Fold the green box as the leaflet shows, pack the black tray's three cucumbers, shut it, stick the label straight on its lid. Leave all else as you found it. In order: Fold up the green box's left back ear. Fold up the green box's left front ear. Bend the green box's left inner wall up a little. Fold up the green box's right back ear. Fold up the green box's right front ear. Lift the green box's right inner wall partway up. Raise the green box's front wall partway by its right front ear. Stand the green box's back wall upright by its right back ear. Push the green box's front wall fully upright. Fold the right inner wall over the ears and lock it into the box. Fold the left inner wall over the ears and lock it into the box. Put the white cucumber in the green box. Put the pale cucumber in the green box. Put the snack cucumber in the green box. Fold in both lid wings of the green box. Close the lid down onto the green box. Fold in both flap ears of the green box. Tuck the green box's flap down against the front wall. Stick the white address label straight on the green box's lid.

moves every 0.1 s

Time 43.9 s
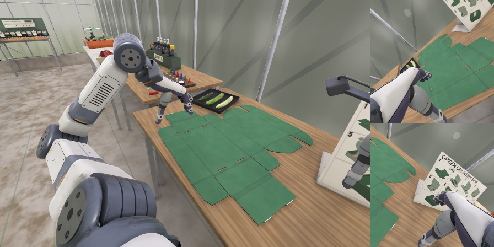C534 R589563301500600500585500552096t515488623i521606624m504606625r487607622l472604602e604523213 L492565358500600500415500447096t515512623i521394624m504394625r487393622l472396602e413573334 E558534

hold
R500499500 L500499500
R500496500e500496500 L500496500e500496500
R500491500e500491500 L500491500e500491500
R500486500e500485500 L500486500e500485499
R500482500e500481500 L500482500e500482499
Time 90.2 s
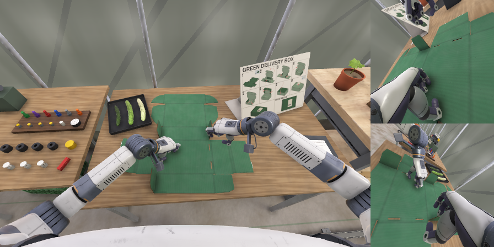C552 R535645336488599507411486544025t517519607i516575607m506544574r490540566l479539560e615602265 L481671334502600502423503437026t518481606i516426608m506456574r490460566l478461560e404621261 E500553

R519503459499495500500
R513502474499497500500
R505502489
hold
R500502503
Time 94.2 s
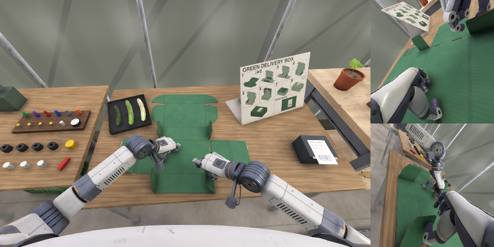C552 R516657309478596516423473557027t516517607i516575607m506544574r490540566l479539560e610614236 L481671334502600502423503437025t518480606i516426607m506456574r490460566l478461560e404621261 E500553

R481523505500510500500t499500500
R488526505500509499500t500501500
R494526503498506497500t501501500 Lt503499503
R497522502496502495500t502501499
R499512503496500496500
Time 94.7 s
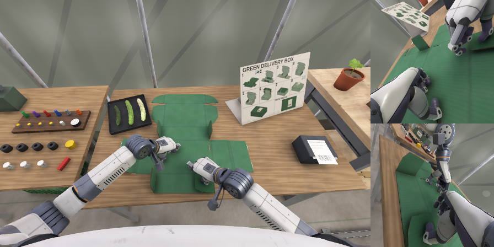C552 R512668310484598515428478566026t517518606i516575607m506544574r490540566l479539560e596623230 L481671334502600502423503437025t518481606i516426607m506456574r490460566l478461560e404621261 E500553

R500505503
Rt501501500
R500499502t502501500
R501486502499500499500
R503470503498499498500t502500500 L500515498
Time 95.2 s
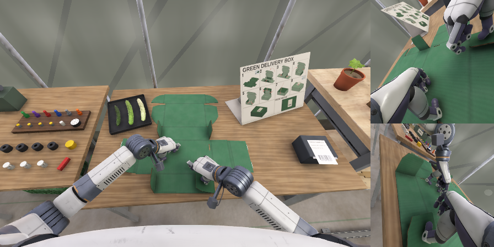C552 R512664310486598514427481566025t519519606i516575607m506544574r490540566l479539560e596623231 L481671334502600502423503437025t518481606i516426607m506456574r490460566l478461560e404621260 E500553

R507459503497497497500
R511457504497495497500t499500500
R515463506498492498500t497500500
R521472508498490498500
R530484513499488499500
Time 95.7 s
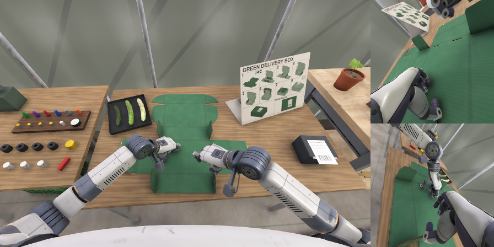C552 R520645311489599509419486557025t517519606i516575607m506544574r490540566l479539560e606617242 L481671334502600502423503437025t518481606i516426607m506456574r490460566l478461560e404621260 E500553

R533494517499489500500e531472514
R523499514 Lt502499503
R508501507
R500501503500499500500
hold
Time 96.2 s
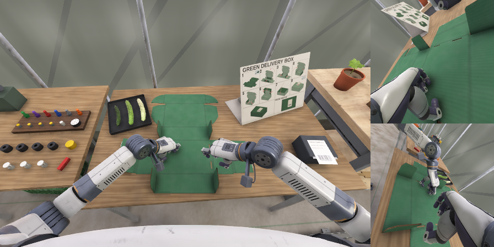C552 R528644315488599508414486550025t517519606i516575607m506544574r490540566l479539560e614609246 L481671334502600502423503437025t517481606i516426607m506456574r490460566l478461560e404621260 E500553

hold
R502502503 Lt503499504
R509503506499499500500
R518504511499498500500
R531507518500496500500
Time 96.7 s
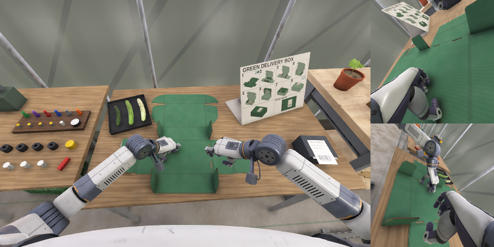C552 R533645317488599507413486548025t517519606i516575607m506544574r490540566l479539560e616607246 L481671334502600502423503437025t517481606i516426607m506456574r490460566l478461560e404621260 E500553

R543510523500494500500
R553513528500493500500
R556515530499492500500e511485505
R555517530500492500500
R552521527500493500500
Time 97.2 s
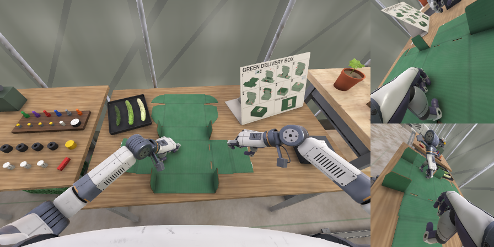C552 R560652330487599506408486536025t517519606i516575607m506544574r490540566l479539560e623598248 L481671334502600502423503437025t517481606i516426607m506456574r490460566l478461560e404621260 E500553

R546531524500494500500
R537539520500495500500
R521538513
R507531506 Lt503498503
R499522502
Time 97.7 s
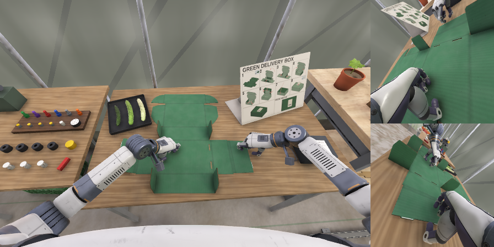C552 R572668336486599505406485531025t517519606i516575607m506544574r490540566l479539560e618603253 L481671334502600502423503437025t517481606i516426607m506456574r490460566l478461560e404621260 E500553

R496515501
R492509502
R489505502
R492502502
R494501502
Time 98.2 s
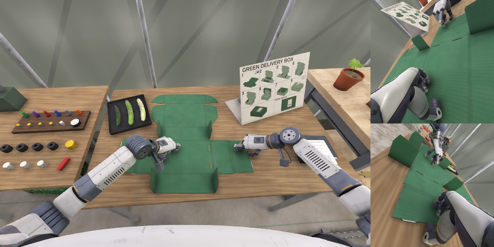C552 R570671336488599506406486531027t516518606i516575607m506544574r490540566l479539560e616605254 L481671334502600502423503437025t517481606i516426607m506456574r490460566l478461560e404621261 E500553

R494497502t501502500
R494491502
R494484502500500503500
R493480502501500505500t502504498
R491479501502500508500t502505498 Lt504498503
